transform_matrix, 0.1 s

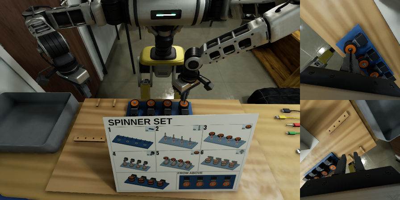R 352 -322 191, 0 1 -100, -43 -90 -1, 24. L 294 92 100, -1 -1 -100, 59 -81 0, 4. Base. Camera 701 -24 593, -62 -6 -78, -5 100 -4
right matrix: 0.903 -0.430 0.000 0.352 -0.430 -0.903 0.006 -0.322 -0.002 -0.005 -1.000 0.191; gripper: 0.024
left matrix: 0.807 0.591 -0.008 0.294 0.591 -0.807 -0.005 0.092 -0.010 -0.001 -1.000 0.100; gripper: 0.004
base: 0.000 0.000 0.000

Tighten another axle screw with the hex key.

right matrix: 0.903 -0.430 0.001 0.352 -0.430 -0.903 0.006 -0.322 -0.002 -0.005 -1.000 0.191
left matrix: 0.807 0.591 -0.008 0.295 0.591 -0.807 -0.005 0.082 -0.010 -0.001 -1.000 0.113; gripper: 0.000
